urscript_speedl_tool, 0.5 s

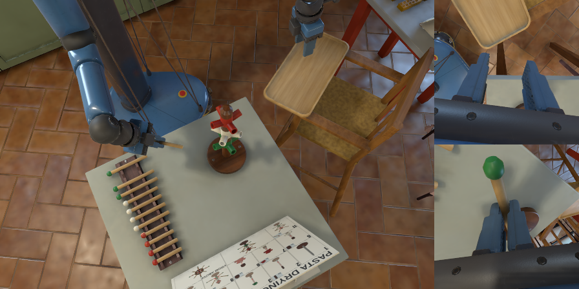R -207 952 397, 44 88 20, 22 -32 92, 10. L 234 806 642, 13 99 1, 33 -3 -94, 44. Base. Camera 1859, -3 93 38, 100 3 0

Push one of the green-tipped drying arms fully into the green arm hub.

speedl(in_tool([-0.072, 0.101, 0.022, -0.11, -0.11, 0.69]), a=5) # right
rq_move(235) # right
speedl(in_tool([0.000, 0.000, 0.000, 0.00, 0.00, 0.00]), a=5) # left
rq_move(137) # left
set_base([0.000, 0.000, 0.000])
